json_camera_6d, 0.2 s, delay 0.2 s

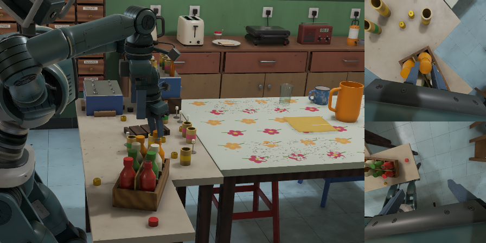R -109 -39 1259, -5 94 35, 20 35 -91, 110. L -88 35 1772, 11 87 49, 68 30 -67, 29. Base. Camera 838, 5 -94 -35
{"right": {"position": [-0.109, -0.039, 1.259], "rotation": [0.979, -0.024, 0.202, 0.197, 0.353, -0.915], "gripper": 0.110}, "left": {"position": [-0.088, 0.035, 1.772], "rotation": [0.728, -0.404, 0.554, 0.677, 0.296, -0.673], "gripper": 0.029}, "base": [0.000, 0.000, 0.000]}

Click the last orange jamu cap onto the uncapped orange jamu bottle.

{"right": {"position": [-0.108, -0.039, 1.259], "rotation": [0.979, -0.024, 0.202, 0.197, 0.353, -0.915], "gripper": 0.110}, "left": {"position": [-0.087, 0.052, 1.781], "rotation": [0.729, -0.405, 0.553, 0.676, 0.296, -0.675], "gripper": 0.000}, "base": [0.000, 0.000, 0.000]}
